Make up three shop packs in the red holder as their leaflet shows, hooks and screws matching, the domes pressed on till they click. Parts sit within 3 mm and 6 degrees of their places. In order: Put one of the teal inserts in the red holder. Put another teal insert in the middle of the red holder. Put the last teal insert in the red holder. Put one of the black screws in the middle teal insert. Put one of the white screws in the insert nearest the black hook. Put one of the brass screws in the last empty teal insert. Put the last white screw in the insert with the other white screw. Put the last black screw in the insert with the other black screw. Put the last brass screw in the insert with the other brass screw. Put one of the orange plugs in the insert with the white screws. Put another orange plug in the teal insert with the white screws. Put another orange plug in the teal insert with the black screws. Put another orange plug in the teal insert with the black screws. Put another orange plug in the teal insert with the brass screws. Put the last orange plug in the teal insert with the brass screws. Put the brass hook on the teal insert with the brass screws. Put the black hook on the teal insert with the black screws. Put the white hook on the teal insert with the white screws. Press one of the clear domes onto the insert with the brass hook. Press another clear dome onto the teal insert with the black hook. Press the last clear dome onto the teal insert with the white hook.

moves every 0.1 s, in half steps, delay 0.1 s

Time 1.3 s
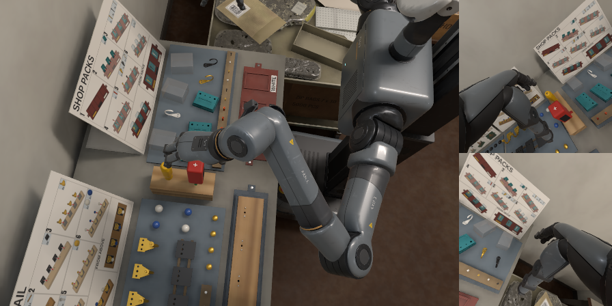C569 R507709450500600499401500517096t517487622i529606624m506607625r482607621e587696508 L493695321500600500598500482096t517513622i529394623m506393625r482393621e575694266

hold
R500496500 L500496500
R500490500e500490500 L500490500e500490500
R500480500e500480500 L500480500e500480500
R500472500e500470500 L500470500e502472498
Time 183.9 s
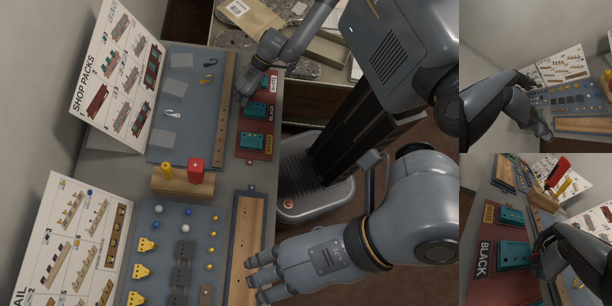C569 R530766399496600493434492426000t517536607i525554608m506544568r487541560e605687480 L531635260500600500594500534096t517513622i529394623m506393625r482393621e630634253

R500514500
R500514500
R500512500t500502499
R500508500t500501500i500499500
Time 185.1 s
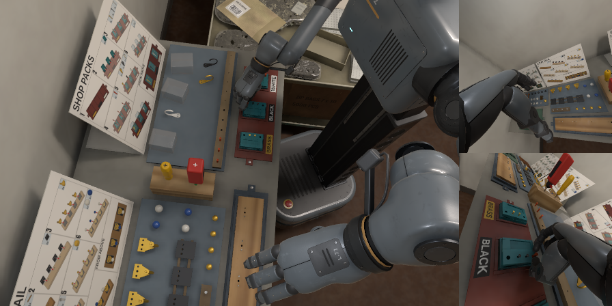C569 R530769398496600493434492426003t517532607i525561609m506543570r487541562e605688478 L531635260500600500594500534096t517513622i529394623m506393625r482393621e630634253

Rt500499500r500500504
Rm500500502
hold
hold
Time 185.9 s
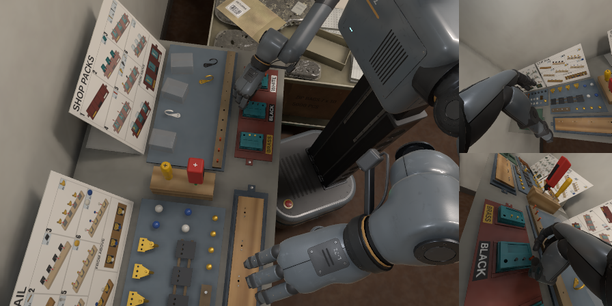C569 R529764396496600493433492426005t517531607i525562609m506543574r487540567e605688478 L531635260500600500594500534096t517513622i529394623m506393625r482393621e630634253

R452484429503510497500
R445496420506512496500
R440500416506512496500
R443500417505512498500
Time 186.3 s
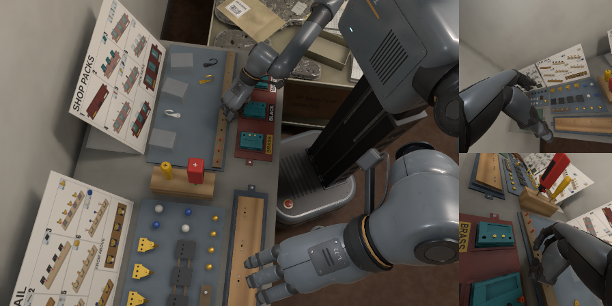C569 R517762379499600497427497432006t517530607i525562609m506543574r487540567e596701462 L531635259500600500594500534096t517513622i529394623m506393625r482393621e630634253

R451498426503510497500
R459498440503508499500
R470504459503506499500
R483508477500504500500
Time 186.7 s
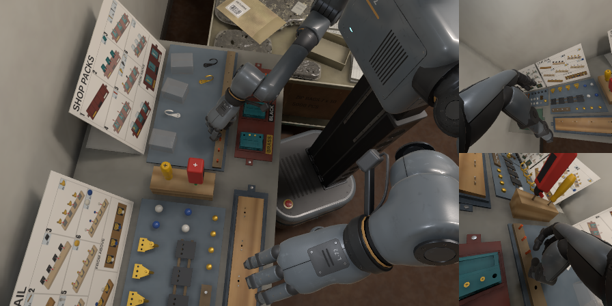C569 R508763366501600500422501437006t517530607i525562609m506543574r487540567e587707447 L531635259500600500594500534096t517513622i529394623m506393625r482393621e630634253

R493508491
R499506497
R500502500500500500500
R502502501
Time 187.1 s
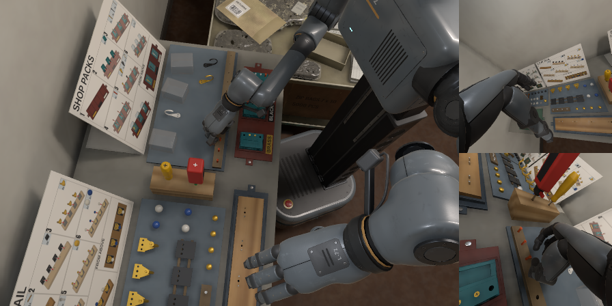C569 R507764364501600499422500438006t517530607i525562609m506543574r487540567e586708445 L531635260500600500594500534096t517513622i529394623m506393625r482393621e630634253

hold
hold
R499500502
hold
hold
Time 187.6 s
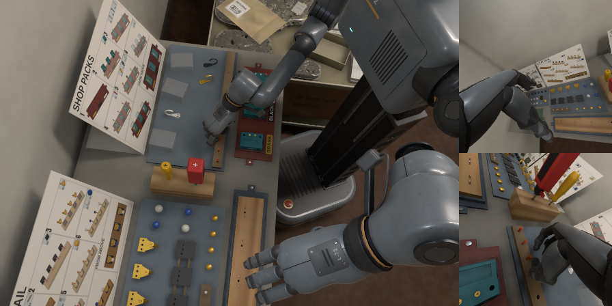C569 R507764364501600499422500438006t517530607i525562609m506543574r487540567e586708445 L531635259500600500594500534096t517513622i529394623m506393625r482393621e630634253

hold
R501506498
R503514499
R503518499
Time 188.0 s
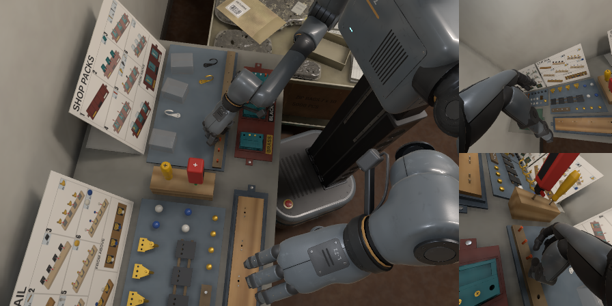C569 R507766364501600499422500438006t517530607i525562609m506543574r487540567e586708445 L531635260500600500594500534096t517513622i529394623m506393625r482393621e630634253

R503518499
R501514498
R500510500
R500506500
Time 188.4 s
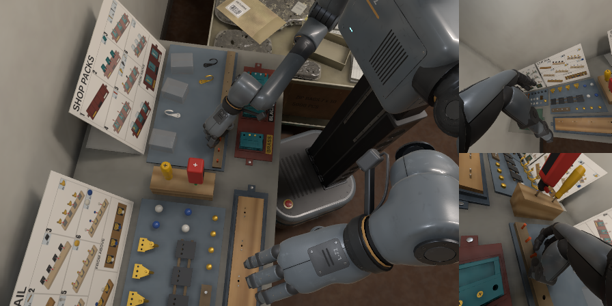C569 R508769364501600499422500438006t517530607i525562609m506543574r487540567e586708444 L531635260500600500594500534096t517513622i529394623m506393625r482393621e630634253

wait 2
Rt500503500i500497500
Rt500505500i499495500
Ri499495500
Ri499495500
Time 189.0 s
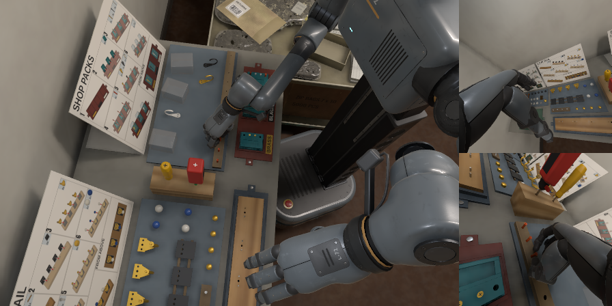C569 R508769364501600499422500438001t517534607i525559609m506543574r487540567e586708444 L531635260500600500594500534096t517513622i529394623m506393625r482393621e630634253

Rt500502501i499495500
Rt500502500i499495499
Rt500503500i500497500
Rt501501499i500498499
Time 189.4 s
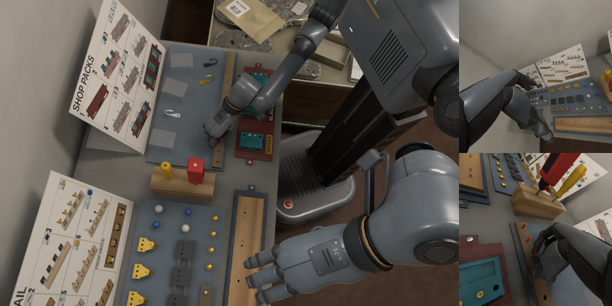C569 R508769364501600499422500438000t517536608i525554609m506543574r487540567e586708444 L531635260500600500594500534096t517513622i529394623m506393625r482393621e630634253

Rt501502498i500498498m500500497r500500497
hold
Rt501504498i500496498m500500497r500500497
Rm500500497r500500497
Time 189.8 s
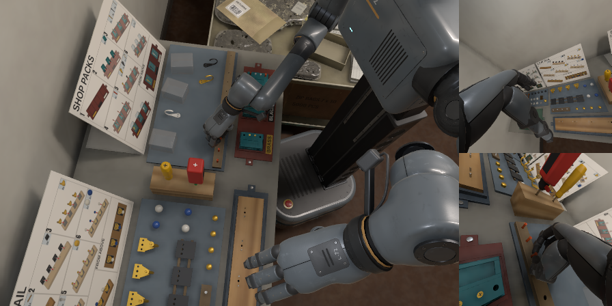C569 R508769364501600499422500438000t517536607i525553608m506544572r487541564e586708444 L531635259500600500594500534096t517513622i529394623m506393625r482393621e630634253

Rm500500497r500500497
R500498500i500497499m500500497
R500488500r500501498
R503476503
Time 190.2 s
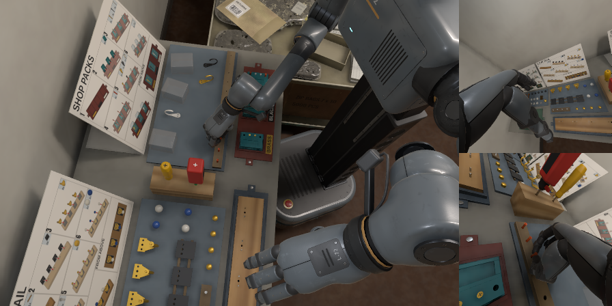C569 R508769364501600499422500438000t517536607i524553609m506544568r487541561e586708444 L531635259500600500594500534096t517513622i529394623m506393625r482393621e630634253

R516472514500498500500
R534472530497496501500
R555480548497492501500
R571490561497490503500
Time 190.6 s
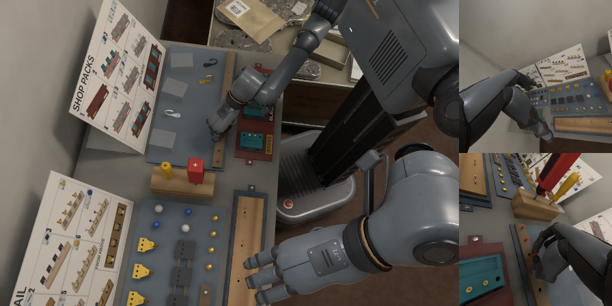C569 R513763369500600498423499436000t517536607i524553609m506544568r487542560e593705453 L531635259500600500594500534096t517513622i529394623m506393625r482393621e630634253

R577494567497490503500
R577494567497490503500
R575494567495488502500
R574494566496488500500
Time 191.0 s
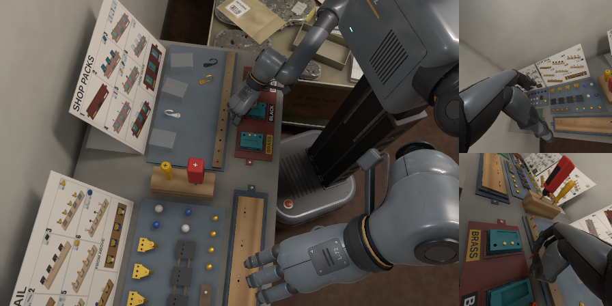C569 R529761383498600495429495430000t517536607i524553609m506544568r487542560e608694469 L531635260500600500594500534096t517513622i529394623m506393625r482393621e630634253

R568496559497490501500
R556498549497494501500
R537506533497496501500
R518514515
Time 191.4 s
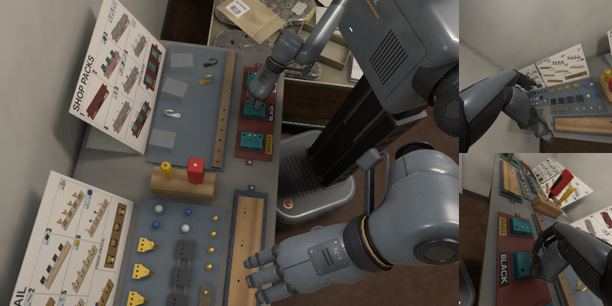C569 R543760395497600493433492426000t517536607i524553609m506544568r487542560e616682479 L531635260500600500594500534096t517513622i529394623m506393625r482393621e630634253

R506514507
R499508502
R500504500
hold
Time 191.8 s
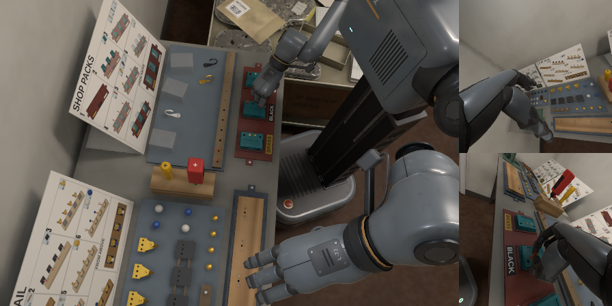C569 R544763397496600492434492426000t517536607i524553609m506544568r487542560e617682479 L531635259500600500594500534096t517513622i529394623m506393625r482393621e630634253

hold
hold
hold
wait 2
R497502501500500496500
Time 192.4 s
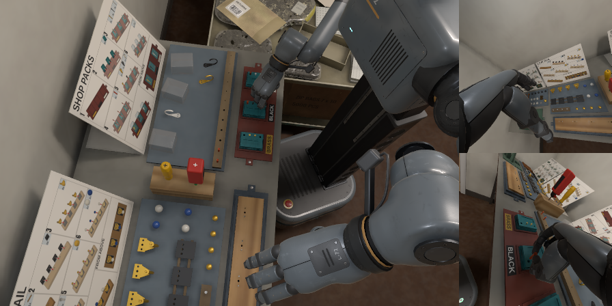C569 R544763396497600493434492426000t517536607i524553609m506544568r487542560e617682478 L531635260500600500594500534096t517513622i529394623m506393625r482393621e630634253

R497504503499500491500
R497506503498498489500
R496508505497498486500
R496508505498500489500
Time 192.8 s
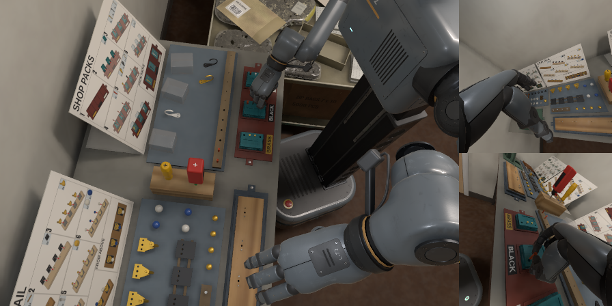C569 R544764397503600491434496425000t517536607i524553609m506544568r487542560e610682482 L531635260500600500594500534096t517513622i529394623m506393625r482393621e630634253

R497506503
R500506500
R500506500500500500500
hold
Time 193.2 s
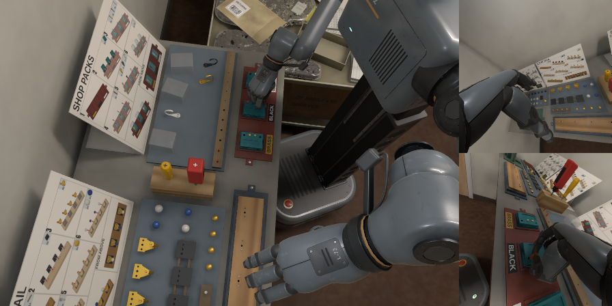C569 R544765397507599491434498425000t517536607i524553609m506544568r487542560e608682483 L531635260500600500594500534096t517513622i529394623m506393625r482393621e630634253

hold
R500500500
hold
hold
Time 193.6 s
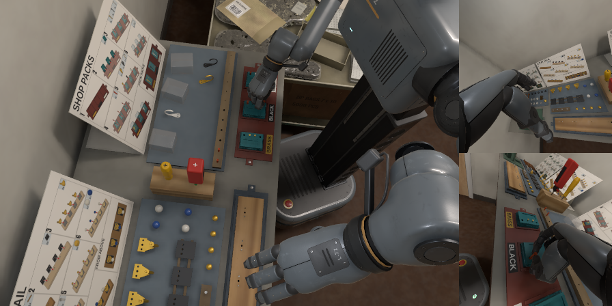C569 R544766397507599491434498425000t517536607i524553609m506544568r487542560e608682483 L531635260500600500594500534096t517513622i529394623m506393625r482393621e630634253

R500506500
R500514500t500503499m500501499
R500516500
R500514500t500502500
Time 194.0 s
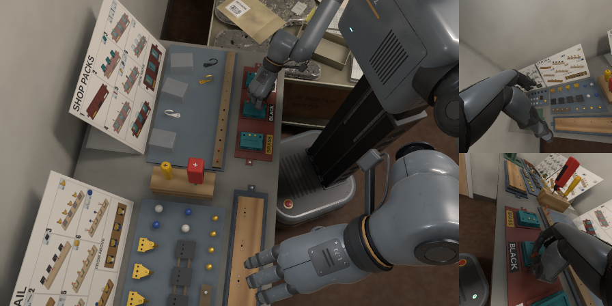C569 R544768397507599491434498425000t517536607i524553609m506544567r487542560e607683482 L531635260500600500594500534096t517513622i529394623m506393625r482393621e630634253

Rt501501500i500499500m500499500
R500502500t501499500i500501500m500499501
Ri500502500
Rt500498500i500502500
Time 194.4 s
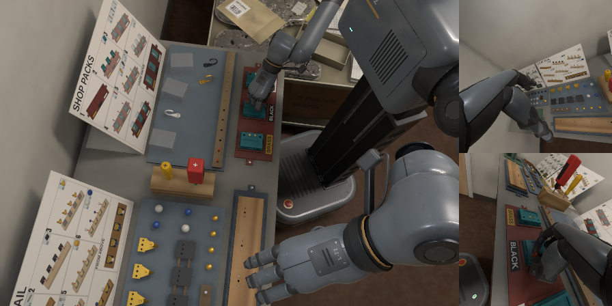C569 R544769397507599491434498425000t517535608i525554609m506544568r487542560e607684482 L531635260500600500594500534096t517513622i529394623m506393625r482393621e630634253

Rt500497500i500503500
Rt500495500i501506500m500500501r500500501
Rt500497500m500500504r500499504
Rt500499500i500504500m500500505r500499505
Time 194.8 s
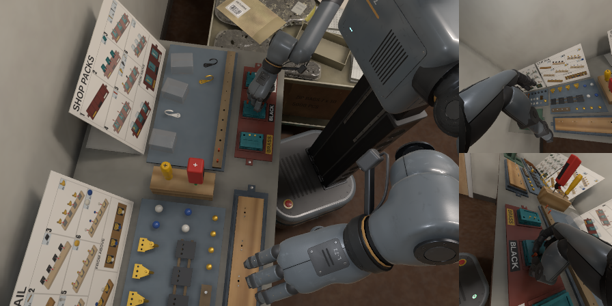C569 R544769397507599491434498425003t517531607i525559609m506543569r487541561e607684482 L531635260500600500594500534096t517513622i529394623m506393625r482393621e630634253

Rm500500505r500499505
hold
hold
R500484500m500500501r500500501
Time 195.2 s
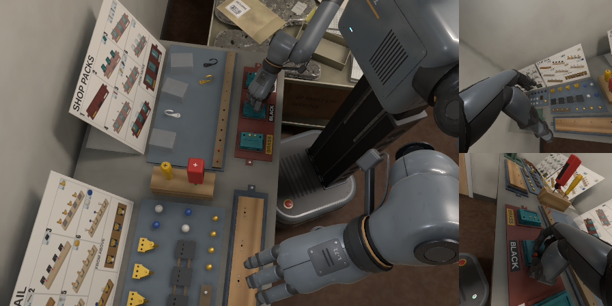C569 R544769397507599491434498425004t517532607i525561609m506543574r487540566e607684482 L531635260500600500594500534096t517513622i529394623m506393625r482393621e630634253

R496468494t500499500i500501500
R477466475502504501500
R456474452504506501500
R442486433504508501500
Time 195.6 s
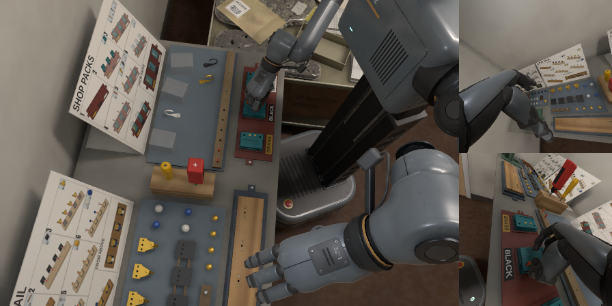C569 R539763392507599492432498427005t517531607i525562609m506543575r487540567e606687479 L531635260500600500594500534096t517513622i529394623m506393625r482393621e630634253

R432496424505508504500
R429500420507508505500
R429498420505510504500
R429498420505510504500
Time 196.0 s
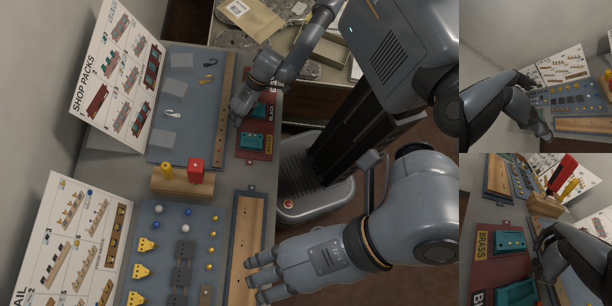C569 R523762374504600495427500432005t517531607i525562609m506543575r487540567e596701462 L531635259500600500594500534096t517513622i529394623m506393625r482393621e630634253

R431500423505510504500
R437500429505508504500
R444500439505508504500
R461502456
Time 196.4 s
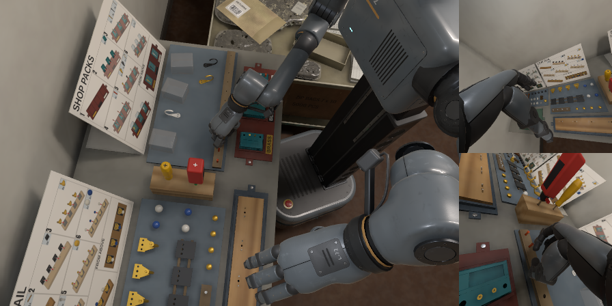C569 R509762359502600499423501436005t517531607i525562609m506543575r487540567e584708444 L531635259500600500594500534096t517513622i529394623m506393625r482393621e630634253

R477506475501504503500e469504480
R489508489e479500499
R496506499
hold
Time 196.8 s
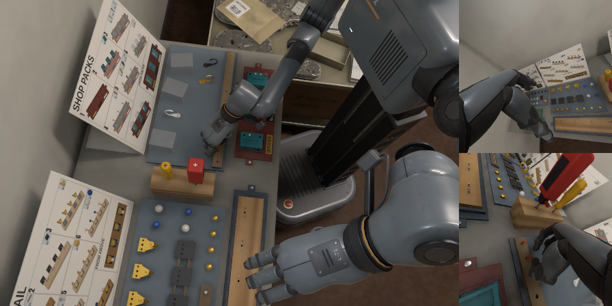C569 R506764355501600500422501438005t517531607i525562609m506543575r487540567e579709441 L531635260500600500594500534096t517513622i529394623m506393625r482393621e630634253

R500502500
R500502500
hold
hold
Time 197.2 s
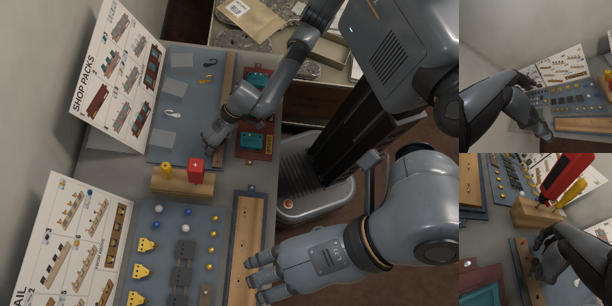C569 R506764355501600500422500438005t517531607i525562609m506543575r487540567e579709441 L531635259500600500594500534096t517513622i529394623m506393625r482393621e630634253

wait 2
R501506498
R503514497
R503518497
R501518498
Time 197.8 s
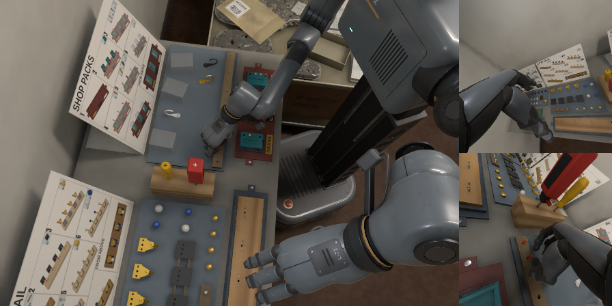C569 R506766355501600500422501438005t517531607i525562609m506543575r487540567e580709440 L531635259500600500594500534096t517513622i529394623m506393625r482393621e630634253

R500516500
R500512500
hold
R500502500
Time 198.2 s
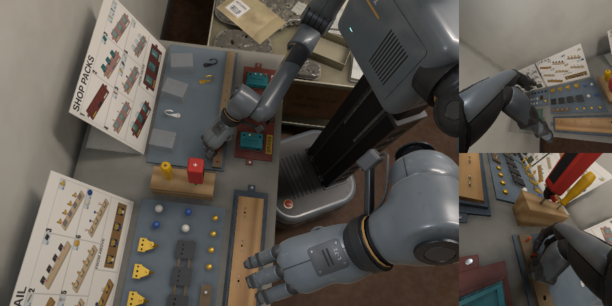C569 R507769354501600500422500438005t517531607i525562609m506543575r487540567e580709440 L531635260500600500594500534096t517513622i529394623m506393625r482393621e630634253

Rt500503500i499497499
Rt500505500i499495499
Ri499495500
Rt500503500i499495500
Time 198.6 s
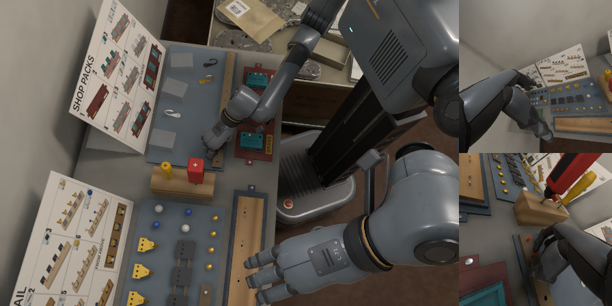C569 R507769354501600500422500438000t517535607i525558609m506543575r487540567e580709440 L531635260500600500594500534096t517513622i529394623m506393625r482393621e630634253

Rt500502500i499495500
Rt500503500i499495500
Rt500499500i500499500
Rt501501498i500499498m500500499r500500499
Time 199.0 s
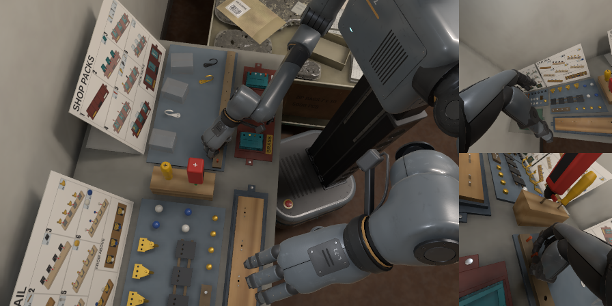C569 R507769354501600500422500438000t517536608i525554610m506543575r487540567e580709440 L531635259500600500594500534096t517513622i529394623m506393625r482393621e630634253

Rt501502498i500498498m500500497r500500497
Rt501504499i500497499
Rm500500497r500500497
Rm500500497r500500497
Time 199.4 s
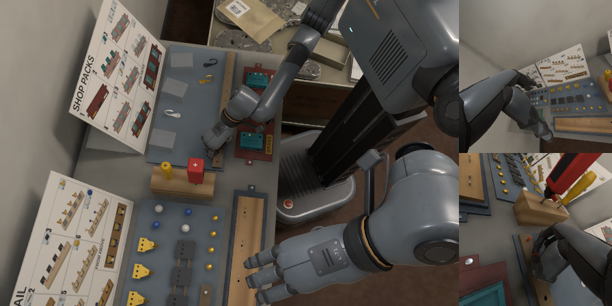C569 R507769354501600500422500438000t517536607i525553609m506543571r487540564e580709440 L531635260500600500594500534096t517513622i529394623m506393625r482393621e630634253

Ri500497498m500500497r500500497
R500498500m500500497r500501498
R500488500r500501498
R502476501
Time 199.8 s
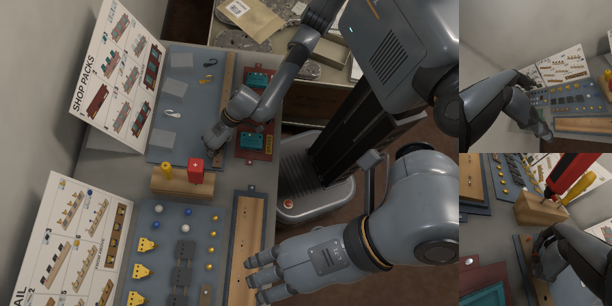C569 R507768354501600500422500438000t517536607i524553609m506543568r487541560e580709440 L531635260500600500594500534096t517513622i529394623m506393625r482393621e630634253

R517470511497496501500
R536472524497490503500
R558480539494486504500
R574488547492482504500
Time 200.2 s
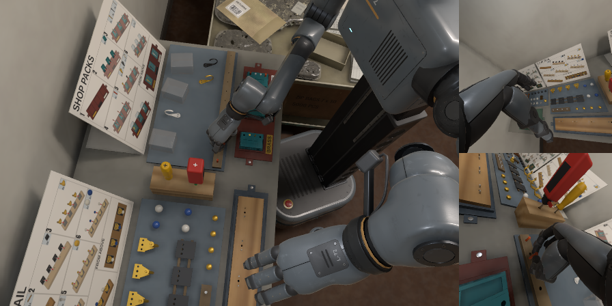C569 R514763359498600497426497433000t517536607i524553609m506543568r487541560e586707449 L531635259500600500594500534096t517513622i529394623m506393625r482393621e630634253

R572492546494482504500
R560496539497486503500
R540502524497492501500
R520508510497496501500
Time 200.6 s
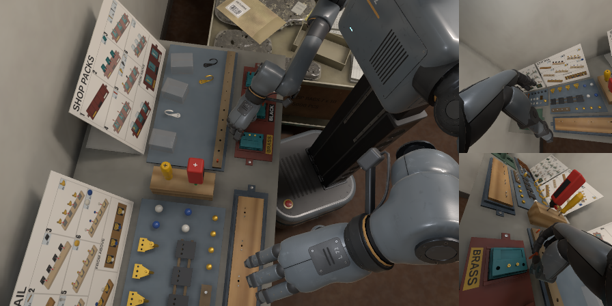C569 R527761368496600493433492426000t517536607i524553609m506543568r487541560e595702461 L531635260500600500594500534096t517513622i529394623m506393625r482393621e630634253

R507510505498498499500
R501508503
hold
hold
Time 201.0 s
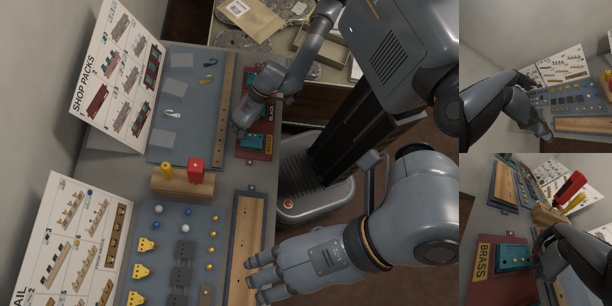C569 R527763368496600493434492425000t517536607i524553609m506543568r487541560e595701462 L531635260500600500594500534096t517513622i529394623m506393625r482393621e630634253

hold
hold
hold
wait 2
R499504502504500501500
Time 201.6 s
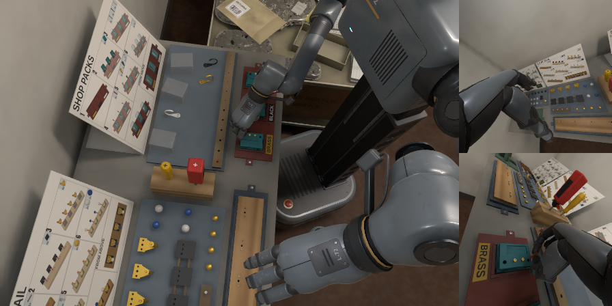C569 R527763368496600493434492425000t517536607i524553609m506543568r487541560e595701462 L531635260500600500594500534096t517513622i529394623m506393625r482393621e630634253

R499506502506500502500
R500506500
R500508500502500501500
R499508502
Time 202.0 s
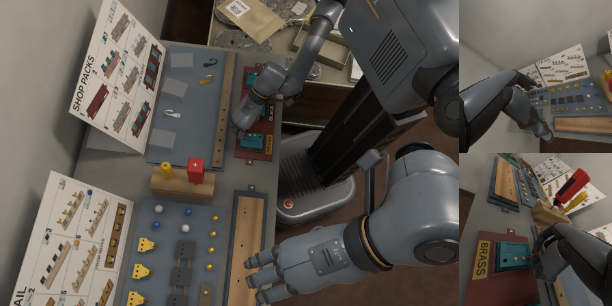C569 R527765368495600495434493425000t517536607i524553609m506543568r487541560e595702461 L531635259500600500594500534096t517513622i529394623m506393625r482393621e630634253

hold
R500502500
R500502500
hold
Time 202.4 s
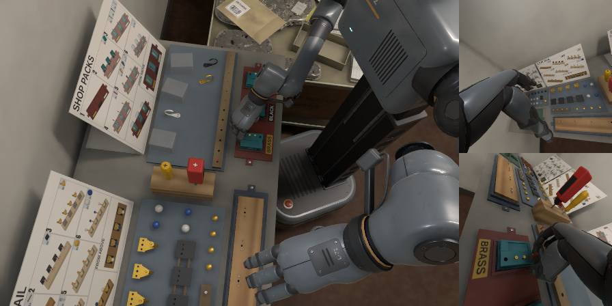C569 R527765368495600496434493425000t517536607i524553609m506543568r487541560e595702461 L531635260500600500594500534096t517513622i529394623m506393625r482393621e630634253

hold
R500506500
R500514500
R500516500
R500514500t500502499i500498499
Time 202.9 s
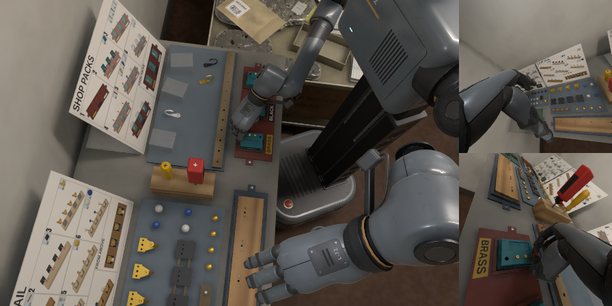C569 R527767368495600496434493425000t517536607i524553609m506543568r487541560e595702460 L531635260500600500594500534096t517513622i529394623m506393625r482393621e630634253

Rt500501500i500499500
Rt500499500i500501500
Rt500498500i500501500
Rt500498500i500502500
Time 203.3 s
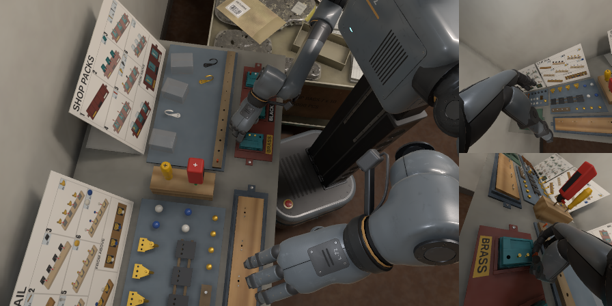C569 R527769368495600496434493425000t517536608i525554609m506543568r487541560e595702460 L531635259500600500594500534096t517513622i529394623m506393625r482393621e630634253

Rt500497500i500503500
Rt501496500i501506500m500500501r500500501
Rt501497500m500500504r500499504
Rm500500505r500499505
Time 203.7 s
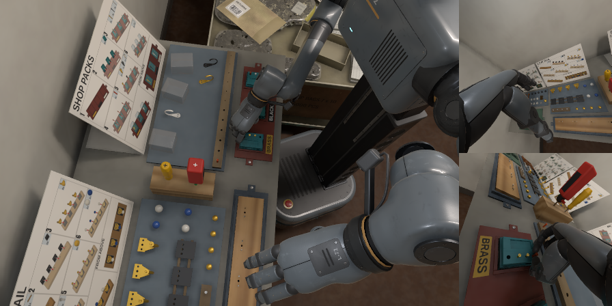C569 R527769368495600496434493425002t517532608i525559609m506543568r487541560e596702460 L531635260500600500594500534096t517513622i529394623m506393625r482393621e630634253

Rm500500505r500499505
hold
Rm500501502r500500502
hold
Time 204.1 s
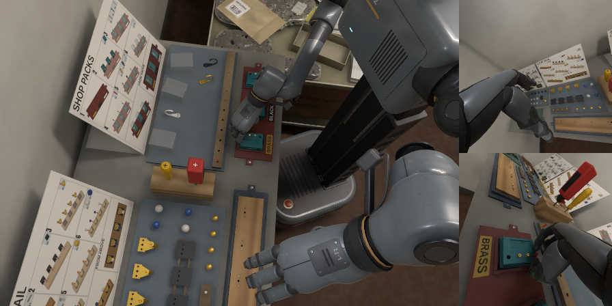C569 R527769368495600496434493425005t517531608i525561609m506544574r487540566e596702460 L531635260500600500594500534096t517513622i529394623m506393625r482393621e630634253

hold
R500484500
R495468496i500501500
R477468476501500498500
R455474453503500497500i500501500
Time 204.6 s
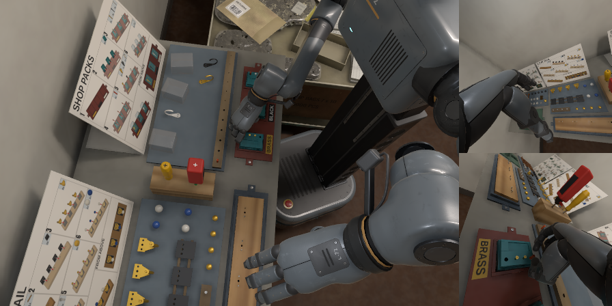C569 R526764367495600496434493425005t517531608i525561609m506544574r487540566e593703459 L531635260500600500594500534096t517513622i529394623m506393625r482393621e630634253

R438486436504500495500
R431496427504500495500
R434498431503500497500
R443498440501500496500
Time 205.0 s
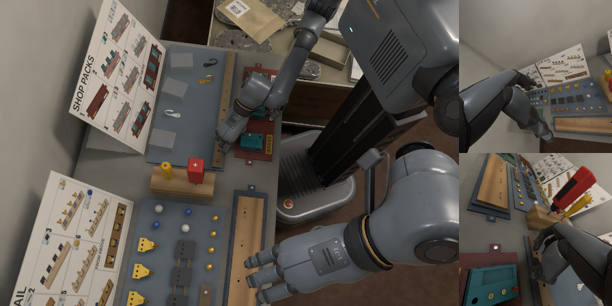C569 R513762353499600498434498425005t517531608i525562609m506544574r487540566e577708445 L531635259500600500594500534096t517513622i529394623m506393625r482393621e630634253

R462502460
R479506477500500500500
R491508490500500500500
R496506499
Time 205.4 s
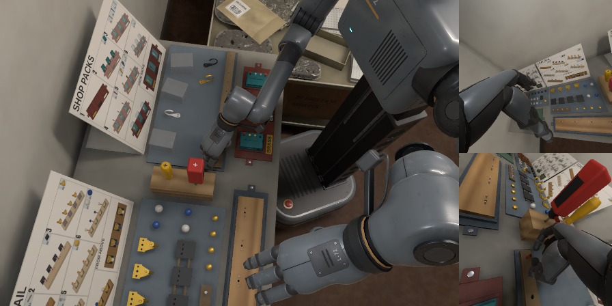C569 R506763345501600499434500425005t517531608i525562609m506544574r487540566e571708438 L531635259500600500594500534096t517513622i529394623m506393625r482393621e630634253

R498504499
hold
hold
hold
